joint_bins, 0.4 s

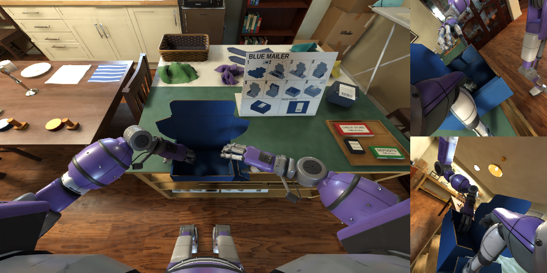R joints -3 58 -24 119 120 -26 -87, 294 -110 95, 24 52 -82, 35 74 57, 96, tips 17 -8 124, 21 106 124, 4 106 125, -13 107 121. L joints 26 42 -40 110 65 -65 -54, 329 113 19, 8 4 -100, -1 100 4, 96, tips 15 12 123, 21 -106 124, 4 -107 125, -12 -107 121. Torso joints 516. Base. Head 0 57. Camera 99 0 578, 54 0 -84, 0 -100 0

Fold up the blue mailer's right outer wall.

128 128 128 128 128 128 128 255 127 126 127 128 128 128 128 128 128 128 128 128 128 128 128 128 128 128 128 255 128 128 128 128 128 128 128 128 128 128 128 128 128 128 128 128 128 128
